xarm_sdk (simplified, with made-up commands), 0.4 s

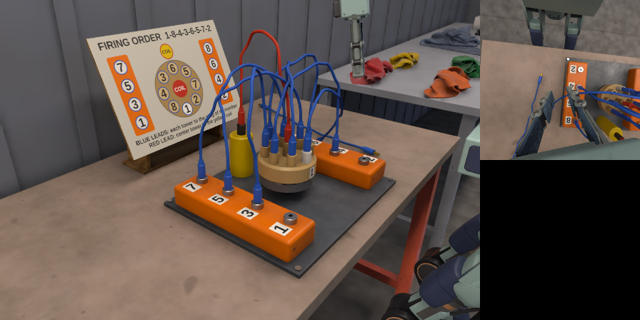R 393 46 1065, -21 5 -98, -34 93 12, 32. Base. Camera -32 1007 1311, 58 -68 -45, -76 -65 0
arm.set_servo_cartesian([393.0, 45.8, 1064.7, 173.0, -10.5, -158.6])
arm.set_gripper_position(197)
base.move(0.0, 0.0, 0.0)

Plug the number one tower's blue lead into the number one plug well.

arm.set_servo_cartesian([422.7, 23.6, 1022.1, 169.8, -5.9, -174.7])
base.move(-0.1, 0.2, 0.0)
